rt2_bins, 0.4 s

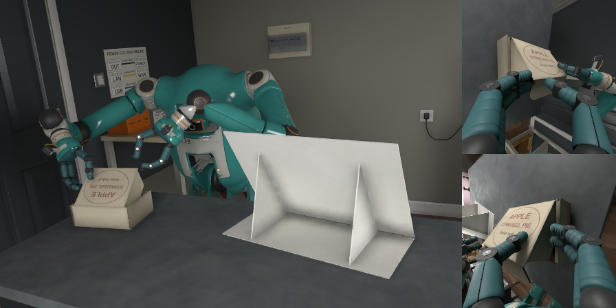R 573 -184 118, 29 60 -74, 8 -79 -61, 35, tips 0 -27 145, 12 26 146, -12 26 147. L 529 -3 174, 39 -68 -62, -1 -68 73, 20, tips 0 18 144, 12 -19 145, -12 -20 146. Base. Camera 1510 636 471, -91 -33 -26, -32 94 -9

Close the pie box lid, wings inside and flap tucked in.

0 129 127 128 117 128 131 176 128 127 128 128 128 128 128 128 128 98 80 138 134 125 130 220 128 126 127 128 129 128 128 130 128 128 128 128
